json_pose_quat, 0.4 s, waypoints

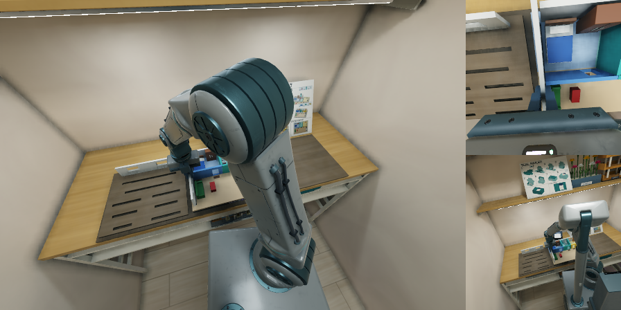R 375 293 94, -1 0 -100, 18 -98 0, 8. Base. Camera 1 144 643, 65 -6 -76, -9 -100 0
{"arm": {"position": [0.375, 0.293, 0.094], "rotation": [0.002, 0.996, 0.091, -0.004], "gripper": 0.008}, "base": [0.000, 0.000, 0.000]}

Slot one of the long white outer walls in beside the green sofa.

{"arm": {"position": [0.375, 0.291, 0.087], "rotation": [0.001, 0.996, 0.091, -0.008], "gripper": 0.007}}
